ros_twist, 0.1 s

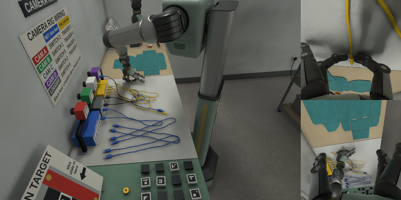R 516 -278 336, 0 1 -100, -91 -42 0, 126, tips 0 -76 145, 23 102 129, 0 74 147, -23 102 129. L 521 -100 7, 2 -26 -97, 92 39 -8, 12, tips 0 16 129, 23 -101 131, 0 -14 131, -23 -103 129. Base. Camera -209 936 791, 38 -69 -62, -90 -44 -5

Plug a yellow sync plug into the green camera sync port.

right_twist: {linear: {x: 0.000, y: 0.000, z: 0.000}, angular: {x: 0.00, y: 0.00, z: 0.00}}
right_gripper: {position: 0.126}
right_thumb: {thumb_x: 0.000, thumb_y: 0.000, thumb_z: 0.000}
right_index: {index_x: 0.000, index_y: 0.000, index_z: 0.000}
right_middle: {middle_x: 0.000, middle_y: 0.000, middle_z: 0.000}
right_ring: {ring_x: 0.000, ring_y: 0.000, ring_z: 0.000}
left_twist: {linear: {x: -0.002, y: 0.001, z: -0.020}, angular: {x: 0.00, y: 0.00, z: 0.00}}
left_gripper: {position: 0.012}
left_thumb: {thumb_x: 0.000, thumb_y: 0.000, thumb_z: 0.000}
left_index: {index_x: 0.000, index_y: 0.000, index_z: 0.000}
left_middle: {middle_x: 0.000, middle_y: 0.000, middle_z: 0.000}
left_ring: {ring_x: 0.000, ring_y: 0.000, ring_z: 0.000}
cmd_vel: {linear: {x: 0.000, y: 0.000}, angular: {z: 0.00}}
